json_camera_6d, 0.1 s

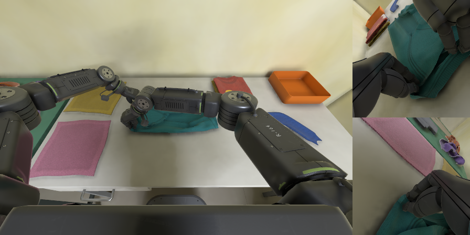R -200 44 603, 0 59 81, -100 0 0, 0, tips 13 31 105, 18 42 106, 2 41 105, -11 38 103, -24 40 92. L -202 -58 676, 0 58 81, -100 3 -2, 0, tips 12 -35 104, 18 -43 106, 3 -41 104, -10 -38 102, -23 -40 92. Base. Head 0 54. Camera 1311, 0 -58 -81
{"right": {"position": [-0.200, 0.044, 0.603], "rotation": [-0.001, 0.811, -0.585, -1.000, -0.002, -0.001], "gripper": 0.000, "thumb": [0.013, 0.031, 0.105], "index": [0.018, 0.042, 0.106], "middle": [0.002, 0.041, 0.105], "ring": [-0.011, 0.038, 0.103], "little": [-0.024, 0.040, 0.092]}, "left": {"position": [-0.202, -0.058, 0.676], "rotation": [0.039, 0.814, -0.580, -0.999, 0.032, -0.023], "gripper": 0.000, "thumb": [0.012, -0.035, 0.104], "index": [0.018, -0.043, 0.106], "middle": [0.003, -0.041, 0.104], "ring": [-0.010, -0.038, 0.102], "little": [-0.023, -0.040, 0.092]}, "base": [0.000, 0.000, 0.000], "head": [-0.002, 0.948]}

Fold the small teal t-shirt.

{"right": {"position": [-0.201, 0.043, 0.602], "rotation": [0.000, 0.810, -0.586, -1.000, -0.001, -0.001], "gripper": 0.000, "thumb": [0.018, 0.071, 0.079], "index": [0.014, 0.018, 0.092], "middle": [0.004, 0.029, 0.098], "ring": [-0.010, 0.038, 0.103], "little": [-0.023, 0.041, 0.092]}, "left": {"position": [-0.204, -0.058, 0.675], "rotation": [0.039, 0.812, -0.582, -0.999, 0.030, -0.025], "gripper": 0.000, "thumb": [0.019, -0.073, 0.079], "index": [0.015, -0.020, 0.093], "middle": [0.004, -0.032, 0.098], "ring": [-0.010, -0.038, 0.102], "little": [-0.023, -0.040, 0.092]}, "base": [0.000, 0.000, 0.000], "head": [-0.001, 0.948]}
